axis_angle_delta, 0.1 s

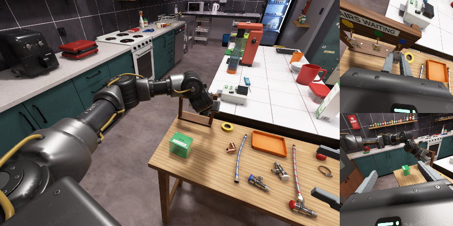R 446 -119 319, 9 99 -7, 99 -8 7, 110. L 736 224 153, 74 4 -67, 18 -97 14, 19. Camera 121 48 615, 65 43 -63, 56 -83 0

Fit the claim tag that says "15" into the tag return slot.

right position: 0.0 0.0 0.0
left position: -0.3 -0.1 0.4; rotation: -0.42 0.89 -0.15 10.2; gripper: 0.0
